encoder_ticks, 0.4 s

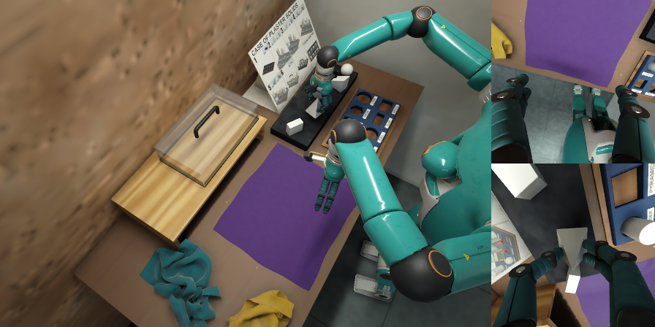R joints 98 59 -94 80 -77 73 67, 550 -252 123, 1 0 -100, -88 47 -1, 27, tips 0 -23 145, 12 22 147, -12 22 146. L joints 120 67 -91 105 -64 86 -29, 431 170 296, 0 0 -100, 1 -100 0, 126, tips 0 75 145, 12 -74 147, -12 -74 147. Torso joints 476. Base. Camera 469 633 1121, 21 -47 -86, -93 -36 -4
3161,2719,981,2958,1167,2883,2810,27,0,-23,145,12,22,147,-12,22,146,3418,2812,1012,3248,1315,3023,1717,126,0,75,145,12,-74,147,-12,-74,147,476,0,0,2048

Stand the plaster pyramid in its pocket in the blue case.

3160,2835,969,3172,1131,2854,2817,12,0,-13,143,12,13,145,-12,15,145,3419,2812,1013,3249,1314,3024,1718,126,0,75,145,12,-74,147,-12,-74,147,476,0,0,2048
